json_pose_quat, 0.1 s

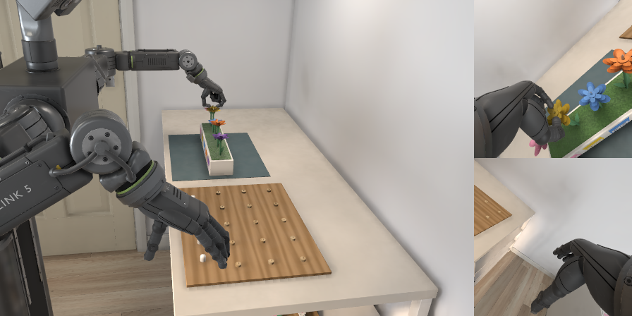R 360 -439 286, 0 0 -100, 100 0 0, 81, tips 13 -10 103, 18 89 104, 3 90 105, -11 90 102, -24 88 86. L 436 594 155, 0 0 -100, -100 -9 0, 10, tips 14 -23 91, 15 -54 92, 5 -37 56, -8 -35 50, -18 -34 45. Base. Camera 376 -924 661, 9 90 -42, 100 -8 4
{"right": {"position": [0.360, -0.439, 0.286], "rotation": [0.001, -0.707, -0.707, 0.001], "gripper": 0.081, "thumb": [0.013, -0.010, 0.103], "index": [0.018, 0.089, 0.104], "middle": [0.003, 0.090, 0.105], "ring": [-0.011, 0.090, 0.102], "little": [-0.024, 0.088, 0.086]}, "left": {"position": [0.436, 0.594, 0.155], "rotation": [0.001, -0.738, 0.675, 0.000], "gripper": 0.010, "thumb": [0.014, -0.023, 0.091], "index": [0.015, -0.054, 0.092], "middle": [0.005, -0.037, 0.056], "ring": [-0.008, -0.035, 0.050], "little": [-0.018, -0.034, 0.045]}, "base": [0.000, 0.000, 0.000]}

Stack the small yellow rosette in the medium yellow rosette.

{"left": {"position": [0.436, 0.594, 0.150], "gripper": 0.000, "thumb": [0.014, -0.024, 0.089], "index": [0.015, -0.050, 0.090], "middle": [0.005, -0.037, 0.057]}}
